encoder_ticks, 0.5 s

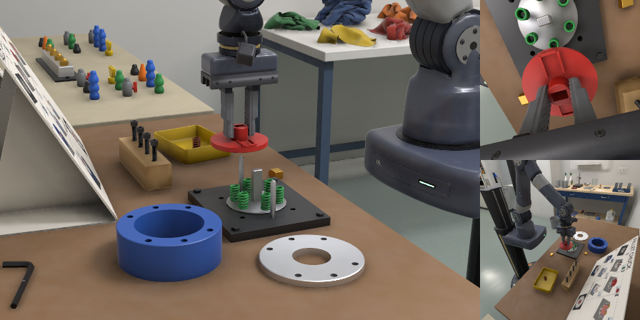R joints 11 27 102 -1 51 -93, 436 -72 974, 0 -1 -100, 99 -13 0, 25. Torso joints 538. Base. Camera 1043 947 1329, -48 -81 -33, -86 51 0
2169,2356,3204,2042,2632,993,25,538,0,0,2048

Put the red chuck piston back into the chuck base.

2046,2370,3198,2048,2623,1110,0,538,0,0,2048
